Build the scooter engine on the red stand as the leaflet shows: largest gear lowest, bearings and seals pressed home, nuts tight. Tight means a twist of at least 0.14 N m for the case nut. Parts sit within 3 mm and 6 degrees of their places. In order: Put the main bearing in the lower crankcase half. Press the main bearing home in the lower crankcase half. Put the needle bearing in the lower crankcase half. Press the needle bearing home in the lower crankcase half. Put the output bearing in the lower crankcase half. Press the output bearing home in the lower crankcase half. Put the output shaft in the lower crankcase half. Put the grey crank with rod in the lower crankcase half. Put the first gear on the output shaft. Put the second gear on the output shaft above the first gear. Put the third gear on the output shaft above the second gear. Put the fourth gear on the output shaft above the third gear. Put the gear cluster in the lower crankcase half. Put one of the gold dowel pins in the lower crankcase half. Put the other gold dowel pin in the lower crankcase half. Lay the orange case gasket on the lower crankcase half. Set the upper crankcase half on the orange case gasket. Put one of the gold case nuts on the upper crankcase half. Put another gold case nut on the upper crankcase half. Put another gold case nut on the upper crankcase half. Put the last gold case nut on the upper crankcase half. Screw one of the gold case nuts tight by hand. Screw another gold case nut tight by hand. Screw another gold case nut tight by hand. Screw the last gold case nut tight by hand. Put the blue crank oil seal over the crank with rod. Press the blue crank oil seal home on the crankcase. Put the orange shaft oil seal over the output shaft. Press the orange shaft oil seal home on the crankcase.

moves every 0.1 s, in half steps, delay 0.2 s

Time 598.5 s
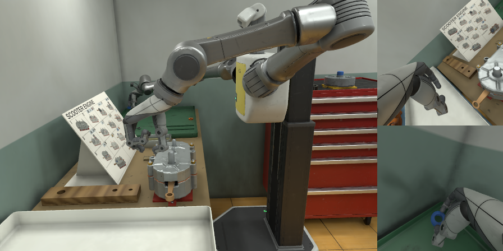C517 R396598708467593482451500587021t515523622i517574623m507547573r489545565e514542682 L476555396500600500597500474009t517468622i518431623m507453580r490456571e584486401

hold
R503498500 B497501500
B488506500
B475512500
R508490497500500500500 B462517500
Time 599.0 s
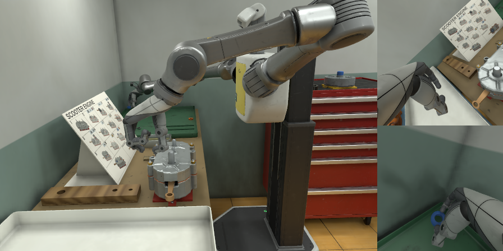C517 R396598708468593482451500587021t515523622i517574623m507547573r489545565e514542682 L476555396500600500597500474009t517468622i518431623m507453580r490456571e585486401

B452521500
B445525500
B443526499
B445525499
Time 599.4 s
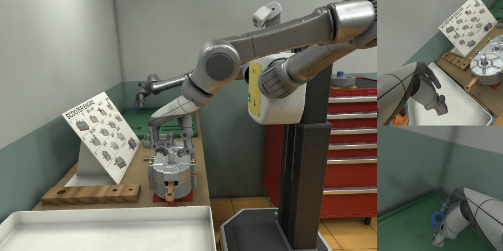C517 R417597698468593481451500587021t515523622i517574623m507547573r489545565e535541673 L497555387500600500597500474009t517468622i518431623m507453580r490456571e605486392

B450523500
B458519500
B469514500
B482508500
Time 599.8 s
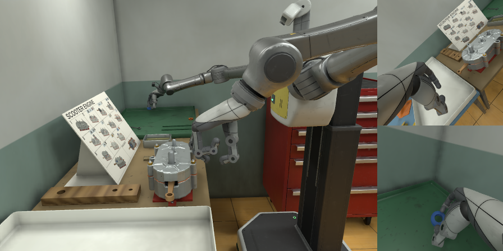C517 R438597688468593482451500587021t515523622i517574623m507547573r489545565e555542662 L518555376500600500597500474009t517468622i518431623m507453580r490456571e626486382

hold
hold
hold
hold
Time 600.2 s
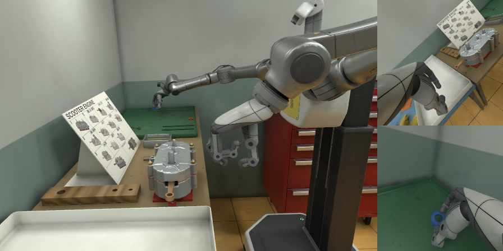C517 R442598686468593482451500587021t515523622i517574623m507547573r489545565e559542660 L522555375500600500597500474009t517468622i518431623m507453580r490456571e630486379

hold
hold
hold
hold
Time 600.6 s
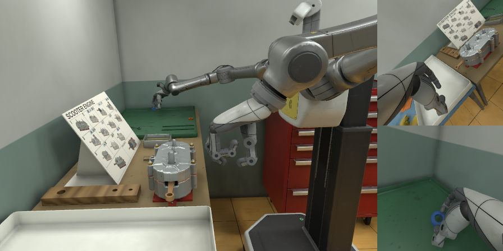C517 R442597687468593482451500587021t515523622i517574623m507547573r489545565e560541661 L522555375500600500597500474009t517468622i518431623m507453580r490456571e630486380

hold
hold
R506488481500496500500
R510478461500492500500
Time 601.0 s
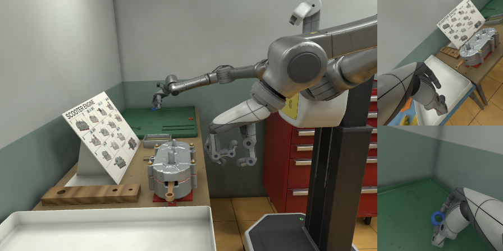C517 R442598687468593481451501587021t515523622i517574623m507547573r489545565e560542660 L522555375500600500597500474009t517468622i518431623m507453580r490456571e630486380

R513466440500486500500
R515458425500482500500t500504499
R518452409500480500500t501505499r500500499
R519448402499478502500i501496499m500501499r500501498e517468514
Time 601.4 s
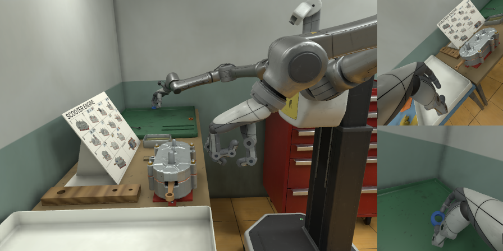C517 R444592675470593479444500583021t515523622i517574623m507547573r489545565e564538664 L522555375500600500597500474009t517468622i518431623m507453580r490456571e630486380

R519446399497476500500t501506499i501495499m500501498r500501497
R520446398498476499500i501494499m500500497
R520446398498478499500t501507499i501493498m500500497r500501498
R518446397498478499500t501507499m500501497r500501498
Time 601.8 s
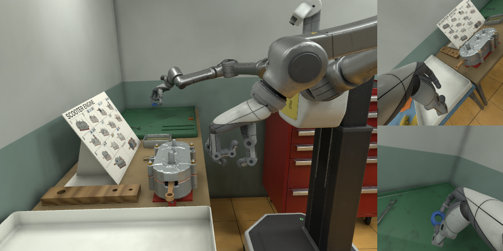C517 R448581654473593475432499573021t515524622i518574624m507548571r489546563e568532667 L522555375500600500597500474009t517468622i518431623m507453580r490456571e630486380

R518450397498480499500i501493498
R518456394498482499500t501507499e481484491
R521462391498482499500e478488489
R521468391498482499500e475492486
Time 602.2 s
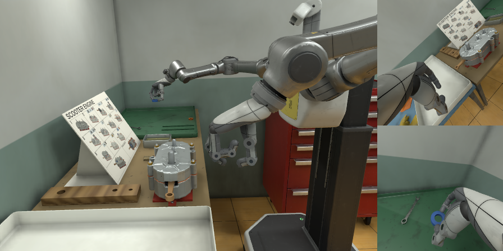C517 R451573635476593472423500564021t515524622i518573624m507549568r489547561e568529666 L522555375500600500597500474009t517468622i518431623m507453580r490456571e630486380

R519476390498478499500e473498482
R519484390498470499500e470500482
R519490390499468502500t501506499i501494498e469506481
R521496388499470502500t501505499e469510478
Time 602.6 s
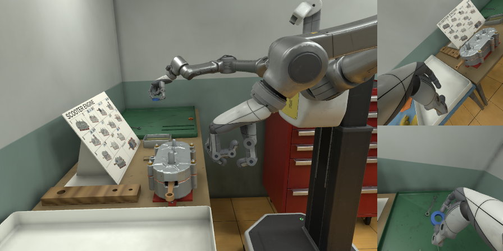C517 R455567612481593469415500552021t515524622i518573624m507549568r489547561e563527664 L522555375500600500597500474009t517468622i518431623m507453580r490456571e630486380

R521496388498474499500t501503499i500497499m500499502r500499501
R521498388498476499500m500499503r500499502
R521500388500476500500m500499503r500499503
R522500389500478500500m500500502
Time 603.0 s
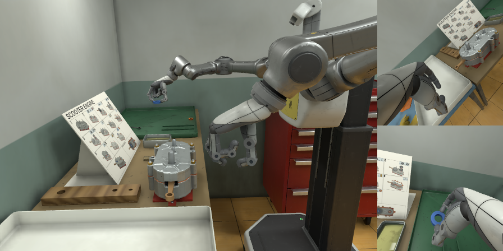C517 R459566588488593465406500534021t515523622i517574624m507548569r489546561e556529659 L522555375500600500597500474009t517468622i518431623m507453580r490456571e630486380

R522498389500478500500e453508456
R519496390497478500500i501496499m500500501 Le494498498
R521498388497476500500t501505500i501495499
R521498388499476502500t501504500i501496499
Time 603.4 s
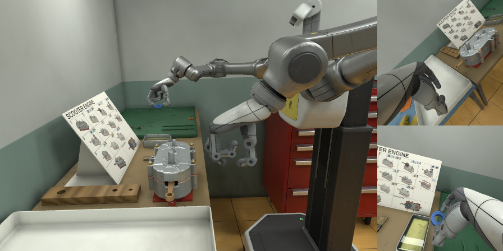C517 R463566564493593464402500518021t515523622i517574624m507548572r489545564e547532651 L522555375500600500597500474009t517468622i518431623m507453580r490456571e630487380

R522500389500478500500i500496499r500500501
R519496390500478500500m500500501
R522498389500478500500
R522498389499478502500
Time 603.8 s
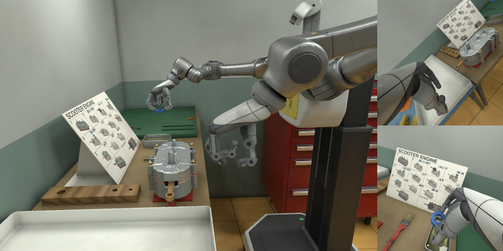C517 R468566540500593463400500501021t515523622i517574624m507548572r489545564e537533639 L522555375500600500597500474009t517468622i518431623m507453580r490456571e630486380

R521498391497478500500e459504422
R519498390497478500500e462498419
R521498388500478500500
R521496388499478502500t501505499i501495498m500500499
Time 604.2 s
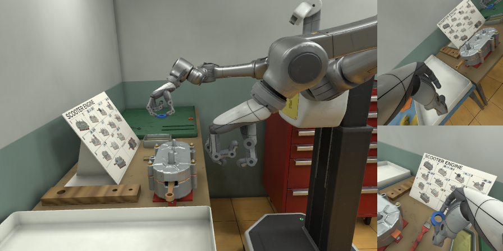C517 R472566513507593464401500483021t515523622i517574624m507548573r489545565e525534619 L522555375500600500597500474009t517468622i518431623m507453580r490456571e630486380

R522496389499478502500r500500499
R521498391499478502500t501506499i501494498m500500498r500500498
R521498391499478502500t501507499i501494498m500500497r500501497e481492404
R521498388499478502500t501508499i501493498e486490403
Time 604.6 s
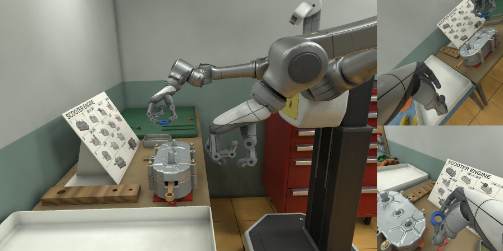C517 R476566489512593466406500467021t515523622i518573623m507548572r489545564e520534601 L522555374500600500597500474009t517468622i518431623m507453580r490456571e630486380

R521498388497478500500m500501498r500501498e492492403
R519498392497478500500m500501498
R516498408499476502500
R514496422499474502500
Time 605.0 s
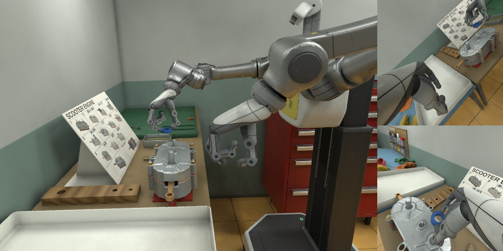C517 R480566465518593468412501452020t515524622i518573624m507549569r489547561e518532580 L522555374500600500597500474009t517468622i518431623m507453580r490456571e630486380

R514500430499480502500
R515504428499488502500
R512508434499494502500
R510510445499496502500
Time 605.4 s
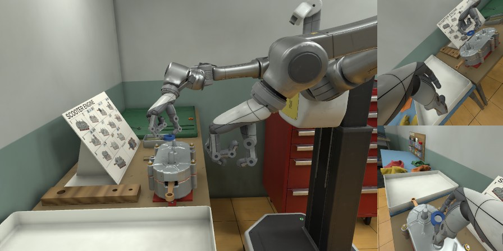C517 R483567449523593471421500439020t515524622i518573624m507549568r489547561e519531565 L522555375500600500597500474009t517468622i518431623m507453580r490456571e630486380

R509512463499496502500
R507510477t501506498i501494498
R504504490t501504499i501496499m500500501
Rt500503499i500497499m500499503r500499502
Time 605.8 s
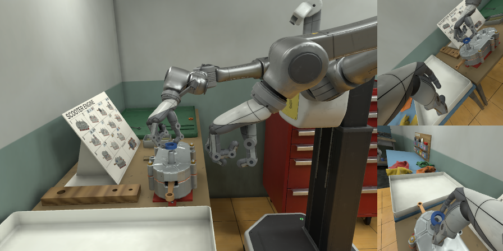C517 R485570439523593472423500437021t515524622i518573624m507549568r489547561e521532555 L522555374500600500597500474009t517468622i518431623m507453580r490456571e630486380

Rr500499503
Rm500499503r500499503
Rm500500502
hold
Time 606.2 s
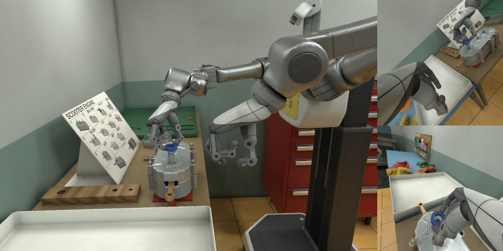C517 R485570439523593471422500437021t515523622i517574624m507547571r489545564e521532555 L522555374500600500597500474009t517468622i518431623m507453580r490456571e630486380

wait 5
R502508504498500499500
R502518507498500496500e500506497
R500528506
R502530504
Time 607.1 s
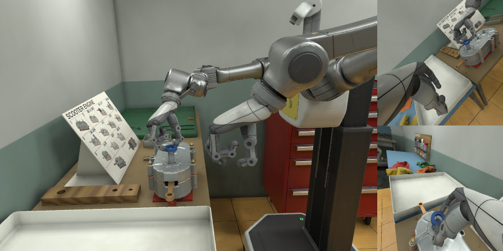C517 R485571439524593471422500437021t515523622i517574624m507548572r489545564e521533555 L522555374500600500597500474009t517468622i518431623m507453580r490456571e630486380

R503528503
R503522503
R503516503
R503512503
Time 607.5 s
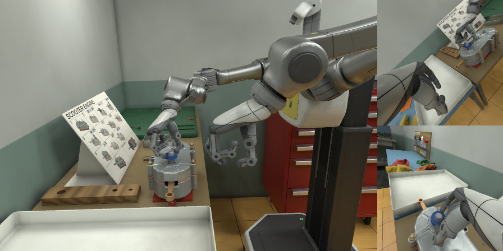C517 R485578439525592471422501437021t515523622i517574624m507548572r489545564e522537556 L522555374500600500597500474009t517468622i518431623m507453580r490456571e630486380

hold
hold
Rt500502500i501496499m500500501r500499501
Rt500502500
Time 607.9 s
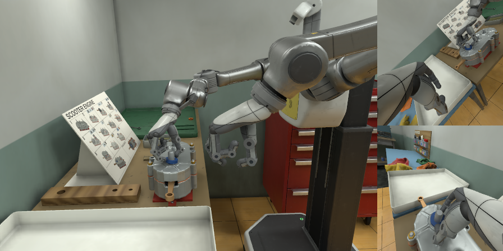C517 R485580440525592471422501437019t516525622i518573623m507548572r489545564e522538556 L522555374500600500597500474009t517468622i518431623m507453580r490456571e630486380

hold
R503502500
R503506500
R504508501t500503499
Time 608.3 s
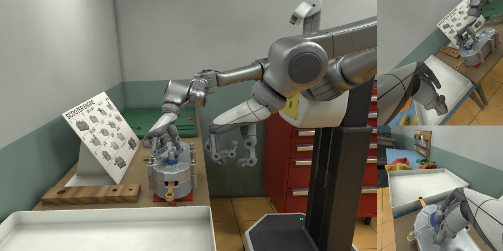C517 R485580439525592471422501437019t515525622i518573623m507548573r489544565e522538555 L522555375500600500597500474009t517468622i518431623m507453580r490456571e630486380

R504508501t500504499i500496499m500500499r500501499
R503508500t500505500i500495499m500500498
R502496501i501494499m500500497r500501498
Rt500506500m500500497r500501497
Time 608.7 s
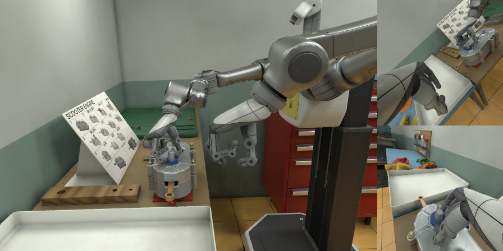C517 R485581439525592471422501437019t515524621i518573623m507548572r489545564e522538555 L522555375500600500597500474009t517468622i518431623m507453580r490456571e630486380

Ri501494498
Rm500501498
hold
hold
R504494501t501507498r500501499
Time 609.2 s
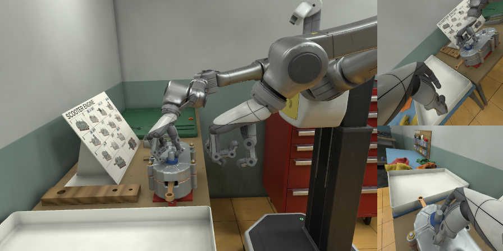C517 R485581439525592471422501437020t515524622i518572623m507549568r489546561e522538555 L522555375500600500597500474009t517468622i518431623m507453580r490456571e630486380

R504490501i501494498
R504490501t501506499i501495499
Rt500504499i500497499r500499500
Rt500503499i500498499m500499502r500499502
Rt501504499i501497499m500499503r500499503
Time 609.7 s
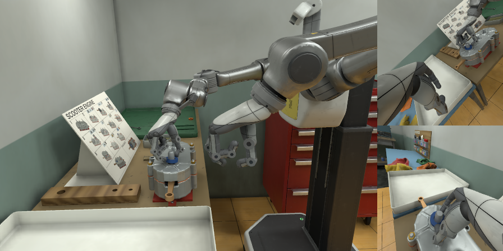C517 R485580439525592471422501437020t515525622i518572624m507549568r489547560e522538555 L522555374500600500597500474009t517468622i518431623m507453580r490456571e630486380

R503496503t500503499m500499503r500499503
Rm500500502
Ri500497499m500500502r500499501
hold
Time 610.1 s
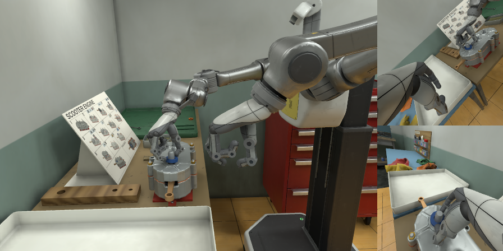C517 R485579439525592471422501437019t515525622i518573624m507548571r489545564e522538555 L522555374500600500597500474009t517468622i518431623m507453580r490456571e630486380

hold
R502500501
R500502500500500497500
R499506502
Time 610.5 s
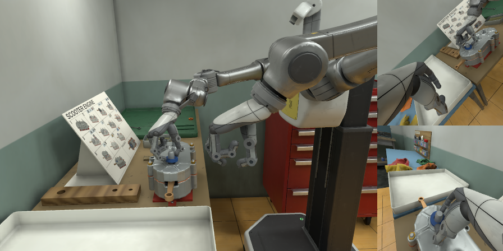C517 R485579439525592471422501437019t515525622i517573623m507548573r489545564e522538555 L522555374500600500597500474009t517468622i518431623m507453580r490456571e630486380

R500506503
R502508504
R502508501t501504500r500500501
R502508501t501505500i501496499r499500500
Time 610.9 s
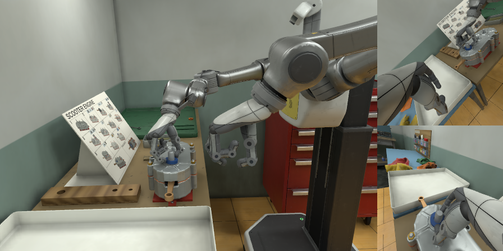C517 R485581439526592471423502437020t515524622i518572623m507548573r489545564e522538555 L522555375500600500597500474009t517468622i518431623m507453580r490456571e630486380

R502498501m500500499r500501499
Rt501506500i501495499m500500497r500501498
Rr500501498
Rm500501497r500501498
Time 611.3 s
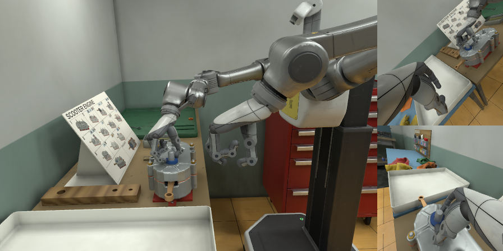C517 R485581439526592471422502437019t515524622i518572623m507548573r489545564e522538555 L522555375500600500597500474009t517468622i518431623m507453580r490456571e630486380

Ri500496499
hold
Rr500500499
Rt500503500i500498500
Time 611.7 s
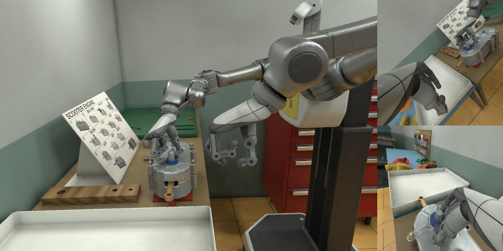C517 R485581439526592471422502437020t515524622i518572623m507549569r489546562e522538555 L522555375500600500597500474009t517468622i518431623m507453580r490456571e630486380

Rt500499500i501500500r500500501
Ri500501500r500500501
Rt500499500
Rt500499500i500501500
Rt500498500i500502500
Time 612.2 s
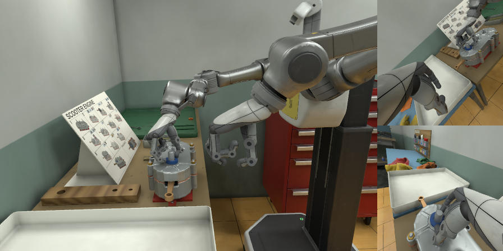C517 R485581439526592471422502437021t515523622i518573624m507549569r489546562e522538555 L522555374500600500597500474009t517468622i518431623m507453580r490456571e630486380

Rt499495501i499504500
Rt499495501
Rt499498500i499505500m500499503r500499503
Rt500501500m500499507r500498505
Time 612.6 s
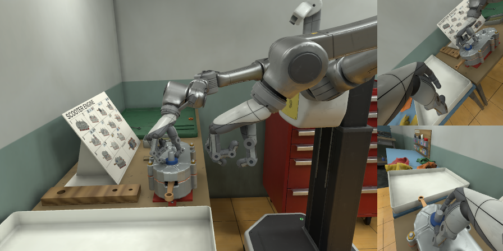C517 R485581439526592471422502437027t515519622i517576624m507549569r489546562e522539555 L522555374500600500597500474009t517468622i518431623m507453580r490456571e630486380

R505490504t501503500m500498508r500498507
R507480504t500501500i500499500m500499508r500498507
R507478504t501504500i501495500r500499504
Rt501507500
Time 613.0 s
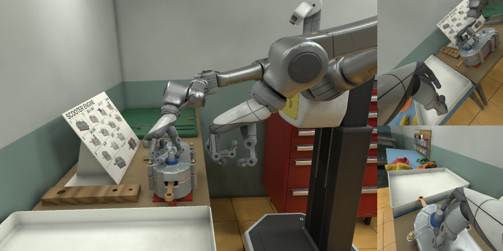C517 R485581439526592471422502437028t515519622i517580624m507547575r489544567e522538555 L522555374500600500597500474009t517468622i518431623m507453580r490456571e630486380

Rt502510500i501495500
Rt501504500i501495500
R503498503t501505500i500495500
Rt500502499i500498499
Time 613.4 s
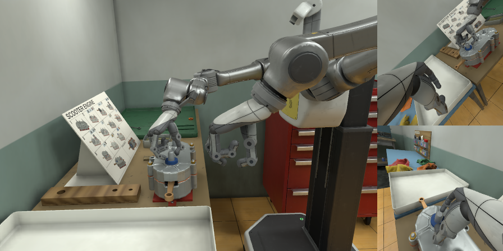C517 R485578440526592471422502437016t516528622i518574624m507547580r489543571e522537555 L522555374500600500597500474009t517468622i518431623m507453580r490456571e630486380

Rt500506498i500496498m500500498r500500498
Rt500501500i500499500m500501500r500500501
Rt500502500i500497500m500501500r500501500
Rt500499501i500501501m500500501r500500501
hold
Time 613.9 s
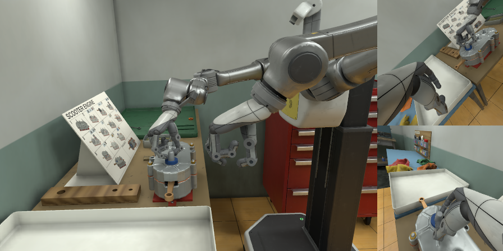C517 R485578440526592471422502437009t517532622i518568623m507547579r489544571e522537556 L522555374500600500597500474009t517468622i518431623m507453580r490456571e630486380

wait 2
R503504503
R503510503
R502512501
R502512501
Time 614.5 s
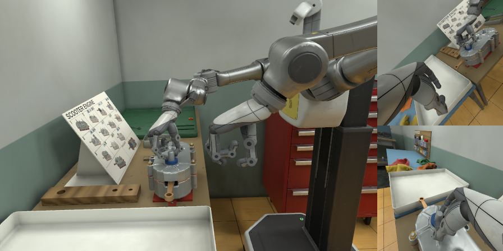C517 R485579440526592471422502437010t517532622i518570623m507547580r489543571e522538556 L522555374500600500597500474009t517468622i518431623m507453580r490456571e630486380

R503516503
R503520503
R502524501
R502528501t500503500i500497500m500500499r500500499
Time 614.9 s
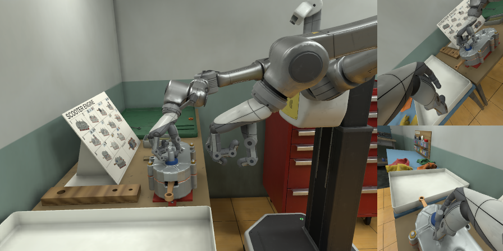C517 R485580440525592470422501437010t517531621i518570623m507547580r489543571e522539556 L522555375500600500597500474009t517468622i518431623m507453580r490456571e630486380

R500530503t500506500i500495499m500500496r500500497
R500532503t500507500r500500497
R500532503t500506500m500500496r500500497
R500532503t500506501m500500497r500500497
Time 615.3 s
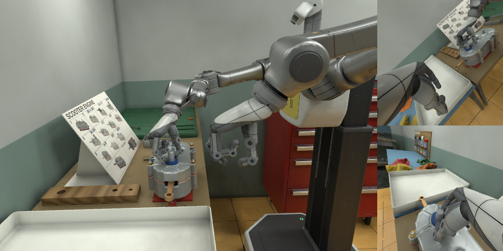C517 R486580440525592470423501437010t517531620i519568621m507547577r489543569e522539555 L522555375500600500597500474009t517468622i518431623m507453580r490456571e630486379

Rt500506501m500500497r500500497
R500532503t500506501m500500497r500500497
hold
Rt500506501m500500497r500501497
R499500502500500500500
